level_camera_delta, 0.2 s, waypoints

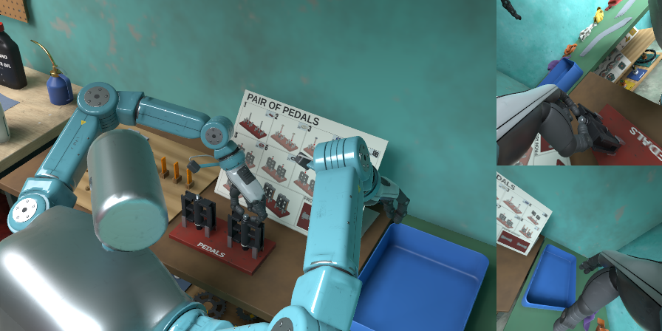R 220 706 757, 0 100 0, 83 0 56, 96, tips 15 -12 123, 21 106 124, 4 106 125. L 9 951 1045, 0 100 1, -78 -1 63, 10, tips 17 -29 106, 17 -65 108, 7 -44 74. Base. Camera 1067, 1 60 80, 100 -1 0

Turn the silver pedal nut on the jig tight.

R500500500t500500500 L499500499500451499501t500500500i501499499m500500499
